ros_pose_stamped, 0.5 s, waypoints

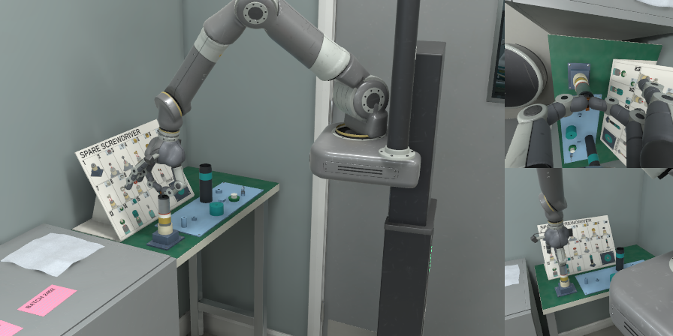R 616 100 164, 19 -4 -98, 97 -16 20, 0, tips 0 -14 158, 30 94 176, 0 10 160, -30 100 175. Base. Camera -199 1776 899, 29 -90 -34, -95 -30 0
pose: {position: {x: 0.6156, y: 0.1001, z: 0.1639}, orientation: {x: 0.759, y: 0.644, z: 0.062, w: 0.078}}
gripper: {position: 0.0002}
thumb: {thumb_x: 0.0000, thumb_y: -0.0140, thumb_z: 0.1580}
index: {index_x: 0.0303, index_y: 0.0945, index_z: 0.1762}
middle: {middle_x: 0.0000, middle_y: 0.0095, middle_z: 0.1596}
ring: {ring_x: -0.0303, ring_y: 0.0995, ring_z: 0.1747}
base: {forward: 0.0000, left: 0.0000, turn_left: 0.000}

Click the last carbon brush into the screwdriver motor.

pose: {position: {x: 0.6150, y: 0.1001, z: 0.1553}, orientation: {x: 0.758, y: 0.644, z: 0.062, w: 0.078}}
gripper: {position: 0.0000}
thumb: {thumb_x: 0.0000, thumb_y: 0.0031, thumb_z: 0.1468}
index: {index_x: 0.0303, index_y: 0.0990, index_z: 0.1742}
middle: {middle_x: 0.0000, middle_y: -0.0153, middle_z: 0.1430}
ring: {ring_x: -0.0303, ring_y: 0.0986, ring_z: 0.1745}
base: {forward: -0.0001, left: 0.0000, turn_left: 0.000}
